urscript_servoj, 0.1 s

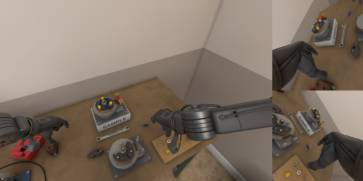R joints 100 53 -114 144 40 -62 65, 391 -103 171, 12 -9 -99, 78 62 4, 39, tips 13 4 104, 13 74 105, 5 37 63, -8 33 55, -18 33 50. L joints 86 92 -102 136 58 -46 33, 393 290 144, 0 0 -100, -93 37 1, 38, tips 12 -5 105, 13 -75 105, 5 -36 62, -9 -34 55, -18 -32 50. Torso joints 734. Base. Camera 135 -2 610, 73 -2 -68, -3 -100 0
servoj([1.7478, 0.9313, -1.9875, 2.5130, 0.6993, -1.0741, 1.1342]) # right
rq_move(131) # right
set_thumb([0.013, 0.004, 0.104]) # right
set_index([0.013, 0.074, 0.105]) # right
set_middle([0.005, 0.037, 0.063]) # right
set_ring([-0.008, 0.033, 0.055]) # right
set_little([-0.018, 0.033, 0.050]) # right
servoj([1.4938, 1.6094, -1.7871, 2.3748, 1.0201, -0.7947, 0.5686]) # left
rq_move(133) # left
set_thumb([0.012, -0.005, 0.105]) # left
set_index([0.013, -0.075, 0.105]) # left
set_middle([0.005, -0.036, 0.062]) # left
set_ring([-0.009, -0.034, 0.055]) # left
set_little([-0.018, -0.032, 0.050]) # left
set_torso([0.734])
set_base([0.000, 0.000, 0.0000])

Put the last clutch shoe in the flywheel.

servoj([1.7475, 0.9319, -1.9877, 2.5129, 0.6989, -1.0731, 1.1338]) # right
set_index([0.013, 0.075, 0.105]) # right
set_middle([0.005, 0.037, 0.062]) # right
set_ring([-0.008, 0.034, 0.055]) # right
servoj([1.3849, 1.4345, -1.8663, 2.4238, 0.6657, -0.8120, 0.9049]) # left
rq_move(134) # left
set_thumb([0.012, -0.004, 0.105]) # left
set_ring([-0.009, -0.034, 0.056]) # left
set_little([-0.018, -0.032, 0.049]) # left
set_base([0.000, 0.000, -0.0002])
